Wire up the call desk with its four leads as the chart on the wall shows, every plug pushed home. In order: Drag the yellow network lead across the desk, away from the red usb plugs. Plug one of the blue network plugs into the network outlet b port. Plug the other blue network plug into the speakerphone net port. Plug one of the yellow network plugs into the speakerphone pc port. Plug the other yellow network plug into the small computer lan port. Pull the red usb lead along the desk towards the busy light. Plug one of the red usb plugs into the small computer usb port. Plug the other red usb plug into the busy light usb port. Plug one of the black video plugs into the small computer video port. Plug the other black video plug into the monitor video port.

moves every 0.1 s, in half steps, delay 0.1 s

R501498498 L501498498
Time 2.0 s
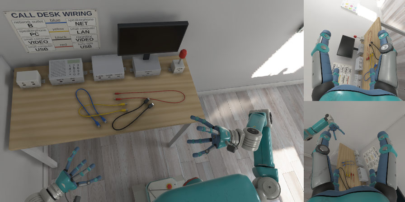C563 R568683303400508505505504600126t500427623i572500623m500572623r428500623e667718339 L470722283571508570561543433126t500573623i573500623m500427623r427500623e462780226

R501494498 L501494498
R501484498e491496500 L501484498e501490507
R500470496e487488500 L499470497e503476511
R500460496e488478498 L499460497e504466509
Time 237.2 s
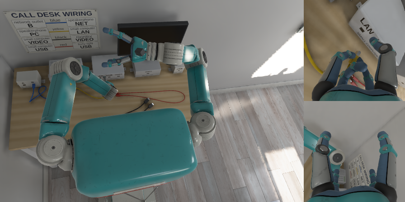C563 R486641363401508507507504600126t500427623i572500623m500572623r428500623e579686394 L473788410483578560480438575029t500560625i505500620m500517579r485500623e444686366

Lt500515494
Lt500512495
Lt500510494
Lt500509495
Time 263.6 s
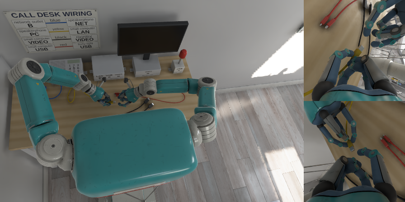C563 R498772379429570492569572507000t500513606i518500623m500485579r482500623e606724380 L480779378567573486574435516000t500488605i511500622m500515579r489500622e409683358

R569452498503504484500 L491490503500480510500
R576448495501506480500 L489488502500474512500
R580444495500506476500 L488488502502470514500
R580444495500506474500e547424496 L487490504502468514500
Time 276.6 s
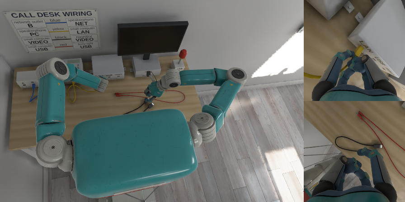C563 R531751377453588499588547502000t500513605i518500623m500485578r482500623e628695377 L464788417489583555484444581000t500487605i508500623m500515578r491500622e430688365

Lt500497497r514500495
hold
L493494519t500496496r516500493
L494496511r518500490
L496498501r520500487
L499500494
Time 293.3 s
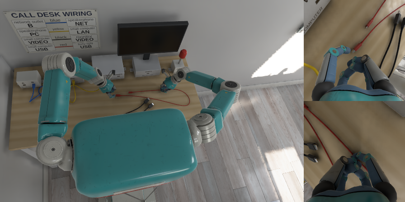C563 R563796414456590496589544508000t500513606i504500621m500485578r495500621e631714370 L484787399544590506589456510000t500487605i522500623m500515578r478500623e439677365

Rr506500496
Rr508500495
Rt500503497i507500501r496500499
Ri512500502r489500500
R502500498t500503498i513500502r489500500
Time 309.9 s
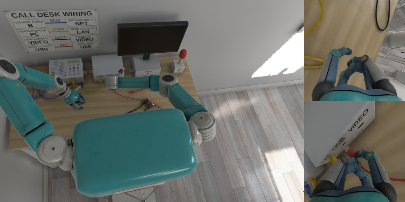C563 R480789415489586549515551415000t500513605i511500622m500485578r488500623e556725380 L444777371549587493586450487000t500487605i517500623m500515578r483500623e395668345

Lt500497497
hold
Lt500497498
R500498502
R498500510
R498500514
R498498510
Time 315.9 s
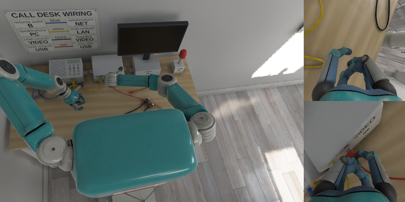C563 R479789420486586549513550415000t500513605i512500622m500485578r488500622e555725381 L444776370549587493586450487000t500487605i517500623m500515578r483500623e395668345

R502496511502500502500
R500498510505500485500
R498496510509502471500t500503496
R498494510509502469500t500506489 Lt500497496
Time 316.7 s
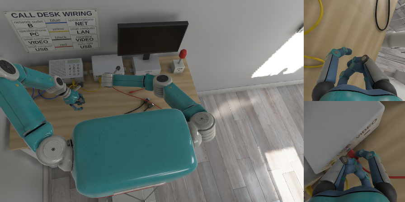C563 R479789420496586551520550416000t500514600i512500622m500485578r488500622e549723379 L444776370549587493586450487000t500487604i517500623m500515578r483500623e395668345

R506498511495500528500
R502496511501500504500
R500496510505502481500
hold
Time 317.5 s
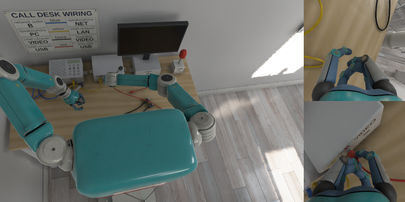C563 R479789420489586549515550415000t500514602i512500622m500484578r488500622e554724380 L444776370549587493586451487000t500487605i517500623m500515578r483500623e395668345

Lt500497497
hold
R501496508
R501496504
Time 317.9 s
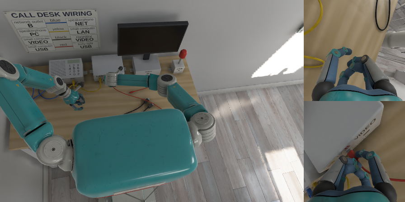C563 R479789420489586549515550415000t500513603i512500622m500484578r488500622e554724380 L444776370549587493586450487000t500487605i517500623m500515578r483500623e395668345

R500498502
R502498502
hold
hold
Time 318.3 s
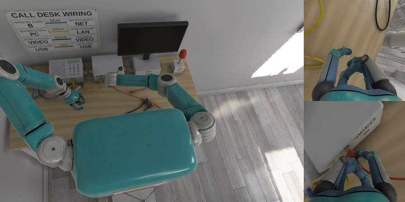C563 R479789420489586550515551415000t500513602i512500622m500485578r488500622e554724380 L444776370549587493586450487000t500487605i517500623m500515578r483500623e395668345

Rt500503499i497500497r504500497
Ri511500499r489500499
hold
Rt500503499i511500498r489500498
Rt500503498i506500501r493500501
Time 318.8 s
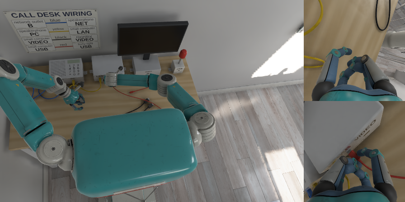C563 R479789421489586550515551415000t500513604i519500621m500485578r480500621e554724380 L444777371549587493586450487000t500487605i517500623m500515578r483500623e395668345

Ri501500502r499500502
Ri498500502r502500502
Ri497500501r504500501
Rt500503497i497500501r503500501
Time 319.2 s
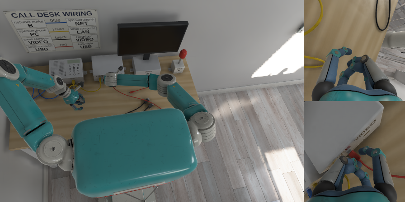C563 R479789421489586550515551415000t500513605i522500622m500484578r477500622e554724380 L444777371549587493586450487000t500487605i517500623m500515578r483500623e395668345

hold
hold
R500498490504500501500
R501498480508498501500
R504498478510498500500e506500503
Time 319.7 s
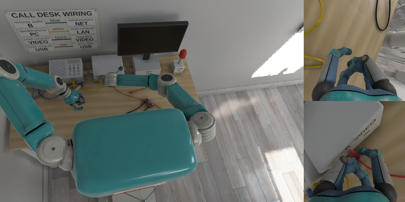C563 R479789420489585551515552416000t500513605i520500623m500485578r480500623e554724380 L444777371549587493586450487000t500487605i517500623m500516578r483500623e395668345

R503500482510498500500e502494502
R500498488e500496502
R501498494502500500500
hold
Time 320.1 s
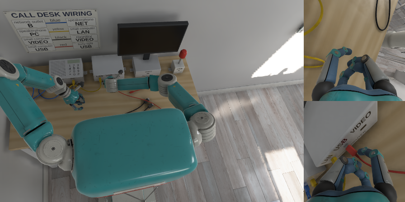C563 R479789416488582556516557419000t500513605i520500623m500485578r480500623e555724381 L444777371549587493586450487000t500487605i517500623m500515578r483500623e395668345

R500496500
R500496500500498500500
R504498501500490498500
R510498502502480498500
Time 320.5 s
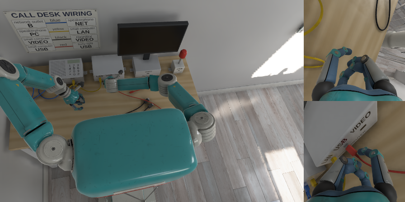C563 R479789416488582556516557420000t500513606i520500623m500484578r480500623e555724381 L444777371549587493586450487000t500487605i517500623m500515578r483500623e395668345

R512498502502476500500
R510498500500478500500
R506498499500486500500
hold
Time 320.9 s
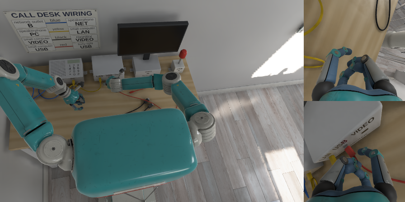C563 R481789417480582554529558424000t500513605i520500623m500485578r480500623e561723383 L444777371549587493586450487000t500487605i517500623m500515578r483500623e395668345

hold
hold
Ri488500499r512500499
hold
Ri487500498r513500498
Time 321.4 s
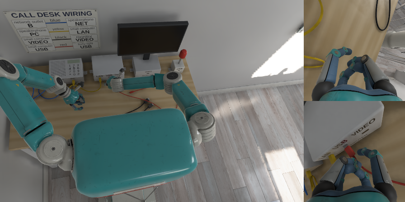C563 R482789417479582554531558424000t500513605i516500623m500484578r484500624e562723384 L444777371549587493586450487000t500487605i517500623m500515578r483500623e395668345

Ri490500498r510500498
Ri489500496r515500495
Ri485500494r515500494
Ri483500492r517500492
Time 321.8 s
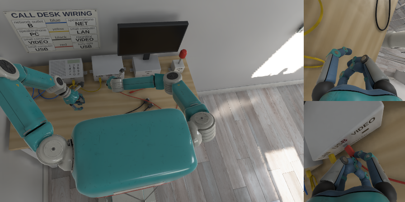C563 R481789417478582553531558424000t500513605i509500624m500485578r491500624e562723384 L444776371549587493586450487000t500487605i517500623m500515578r483500623e395668345

Ri481500489r520500488
Ri478500486r522500486
Ri479500486
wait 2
R496496501500510500500
R491496503500518500500
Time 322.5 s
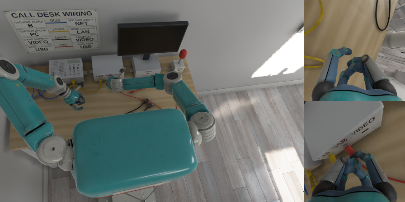C563 R482789416478582553531558424000t500513605i508500624m500485578r491500625e562723384 L444776371549587493586450487000t500487605i517500623m500516578r483500623e395668345

R489494504500522500500
R489494506502522500500
R492494513502516500500
R497492520502508500500
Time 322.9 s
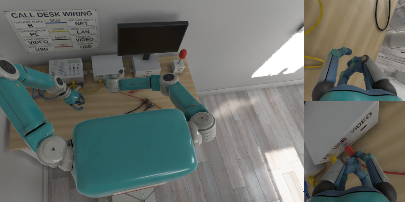C563 R480789416487582555520557420000t500513605i508500624m500485578r491500625e556724381 L444776370549587493586450487000t500487605i517500623m500515578r483500623e395668345

R500492524t500503496i494500495
R501492529i493500494
R501494529i491500493
Ri486500491
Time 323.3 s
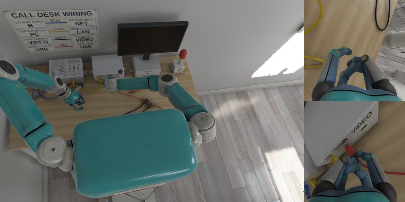C563 R479789417488583555517556419000t500513604i511500624m500485578r494500623e554724381 L444776370549587493586451487000t500487605i517500623m500515578r483500623e395668345

Rt500503498
Ri484500492
hold
hold
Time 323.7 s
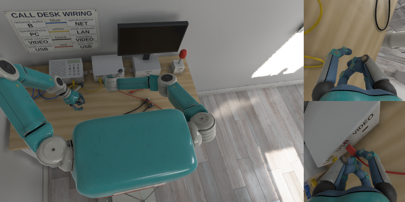C563 R479789417488582556517557420000t500513605i513500624m500485578r495500623e554724381 L444776370549587493586450487000t500487605i517500623m500516578r483500623e395668345

hold
R506498525
R507498530
hold
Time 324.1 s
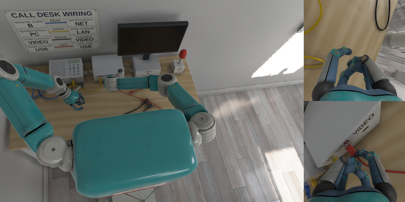C563 R479789418488582555517557419000t500513605i513500624m500485578r495500623e554724381 L444776370549587493586450487000t500487605i517500623m500515578r483500623e395668345

hold
R507498519
R506498511
R506500503
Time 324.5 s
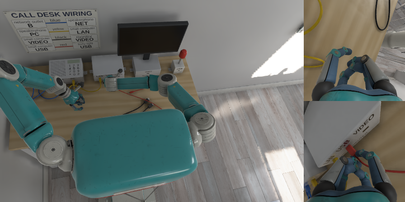C563 R479788418488582556517557420000t500513605i513500624m500485578r495500623e554724381 L444776370549587493586450487000t500487605i517500623m500515578r483500623e395668345

R505500495
R505500495
Ri486500492
hold
Rt500503498i487500492
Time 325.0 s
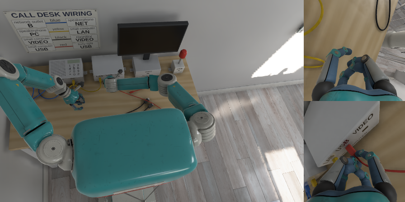C563 R479788417488581557517558420000t500513605i512500624m500485578r495500623e555724381 L444777371549587493586450487000t500487605i517500623m500516578r483500623e395668345

hold
R504500503
R504498511i488500492
R505496519
R506496525
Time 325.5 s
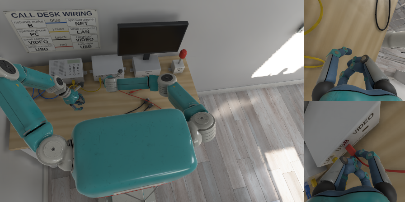C563 R479789417488582556517557420000t500513606i513500623m500485578r495500623e554724381 L444776370549587493586450487000t500487605i517500623m500515578r483500623e395668345

R509494530
R510494536t500503496
hold
Ri488500492
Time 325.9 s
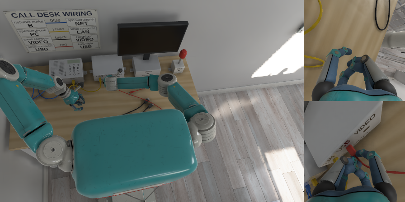C563 R479788418487583555518556419000t500513605i513500623m500485578r495500623e554724381 L444776370549587493586450487000t500487605i517500623m500515578r483500623e395668345

R512496535t500503497i488500493
hold
R513496533
R512498524
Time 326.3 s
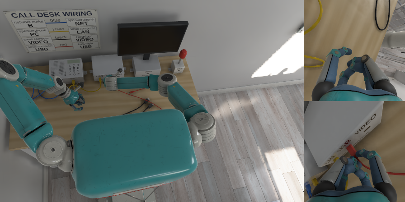C563 R478788418487583555518556419000t500513604i513500622m500485578r495500623e554723381 L444776370549587493586450487000t500487605i517500623m500516578r483500623e395668345

R512498514
R510500504
R507502495502504498500t500503498
Ri488500493
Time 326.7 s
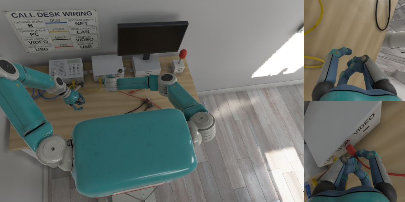C563 R479788418488582556517558420000t500513605i513500622m500484578r495500623e555724381 L444777371549587493586450487000t500487605i517500623m500515578r483500623e395668345

hold
Ri488500492
hold
Rt500503496
